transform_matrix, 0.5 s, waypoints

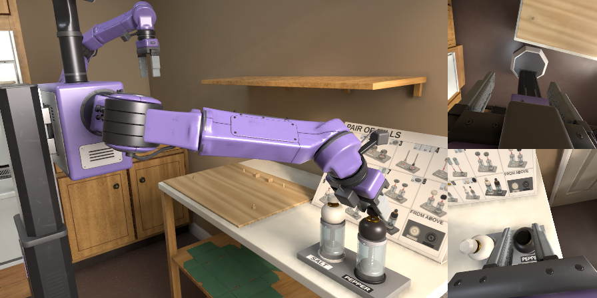R 414 -724 176, 67 -2 -74, -4 -100 -1, 35. L 351 150 456, 0 0 -100, 0 -100 0, 94. Base. Camera -198 -1058 475, 57 79 -24, 80 -60 -5
right matrix: 0.743 -0.044 0.668 0.414 -0.038 -0.999 -0.024 -0.724 0.669 -0.008 -0.744 0.176; gripper: 0.035
left matrix: 1.000 0.002 0.000 0.351 0.002 -1.000 0.000 0.150 0.000 0.000 -1.000 0.456; gripper: 0.094
base: 0.000 0.000 0.000

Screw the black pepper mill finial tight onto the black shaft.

right matrix: 0.846 0.080 0.527 0.417 0.066 -0.997 0.046 -0.723 0.528 -0.004 -0.849 0.178
left matrix: 1.000 0.002 0.001 0.351 0.002 -1.000 0.000 0.150 0.001 0.000 -1.000 0.456
